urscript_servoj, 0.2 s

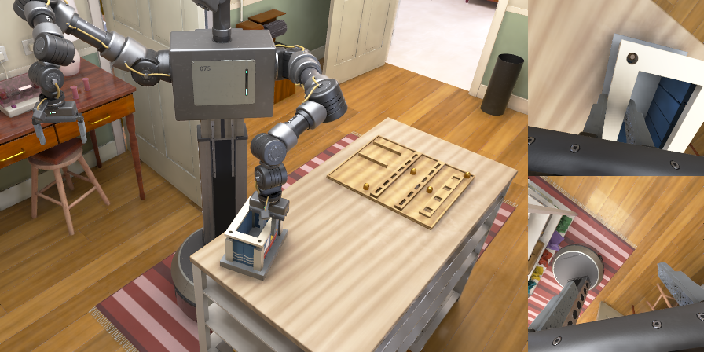R joints -2 128 2 123 -67 31 130, 344 -506 338, 0 0 -100, 0 -100 0, 110. L joints 100 7 -116 76 -68 15 -50, 588 98 136, 0 0 -100, -50 -87 0, 24. Torso joints 803. Base. Camera 1622 -84 1141, -79 12 -61, 13 99 3
servoj([-0.0266, 2.2299, 0.0364, 2.1416, -1.1760, 0.5430, 2.2748]) # right
rq_move(0) # right
servoj([1.7458, 0.1152, -2.0235, 1.3290, -1.1893, 0.2696, -0.8658]) # left
rq_move(199) # left
set_torso([0.803])
set_base([0.000, 0.000, 0.0000])

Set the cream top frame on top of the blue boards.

servoj([1.7391, 0.1127, -2.0256, 1.3241, -1.1845, 0.2659, -0.8673]) # left
rq_move(255) # left
set_base([0.000, 0.000, -0.0005])
